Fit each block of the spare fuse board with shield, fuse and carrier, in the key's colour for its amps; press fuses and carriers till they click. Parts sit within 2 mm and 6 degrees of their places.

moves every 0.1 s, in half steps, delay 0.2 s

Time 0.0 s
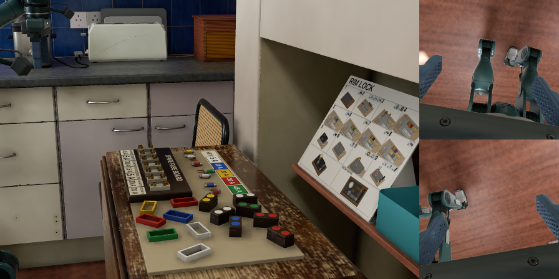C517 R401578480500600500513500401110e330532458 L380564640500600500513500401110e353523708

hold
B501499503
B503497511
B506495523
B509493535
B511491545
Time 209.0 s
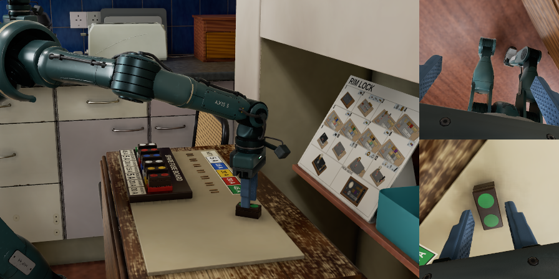C517 R523636553500600500464500407039e464553515 L358564668500600500581500441110e290523695

R500512500
R500506500
hold
hold
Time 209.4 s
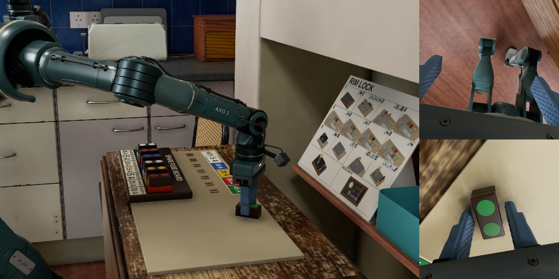C517 R523639553500600500464500407039e465555515 L358564668500600500581500441110e290523695

R500500500500500500461
hold
hold
hold
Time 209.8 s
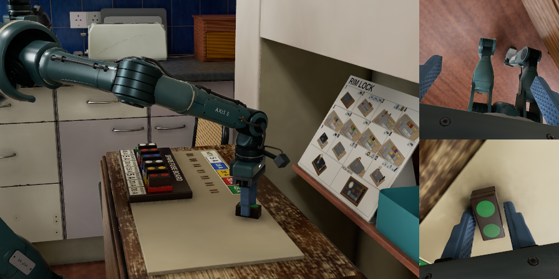C517 R523639553500600500464500407028e465555515 L358564668500600500581500441110e290523695

hold
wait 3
R500488500
R498474502
R493454509500498500500
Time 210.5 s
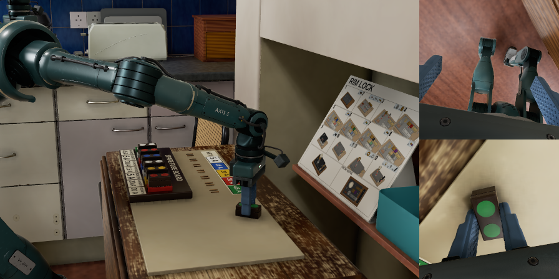C517 R523639553500600500464500407026e465555515 L358564668500600500581500441110e290523695

R486440520
R473432539500494500500
R461432560500490500500
R449446575500488502500
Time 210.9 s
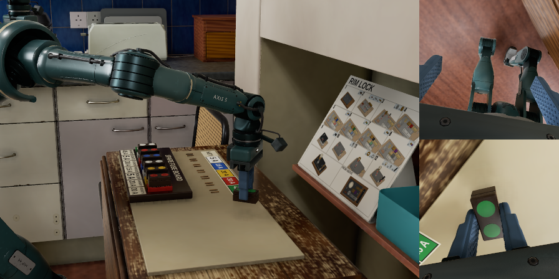C517 R520627558500600500467500406026e463549513 L358564668500600500581500441110e290523695

R446462582500488502500
R444482584500488500500
R444494586500488500500
R444500586500486500500
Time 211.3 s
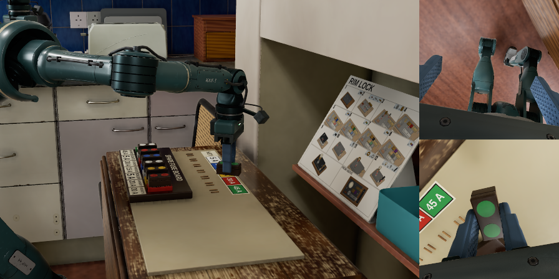C517 R509618574500600500475500403026e464552514 L358564668500600500581500441110e290523695

R444502584500486500500e519540541
R444502584500488500500
R444500584502488500500
R442502586502486502500
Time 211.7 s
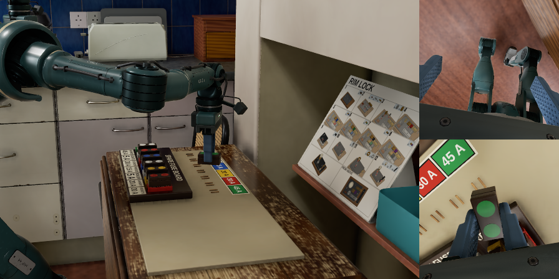C517 R497618593501600500484500401026e468561523 L358564668500600500581500441110e290523695

R444500584500486502500
R444500584500488500500
R444500584500488500500
R444502584500486500500
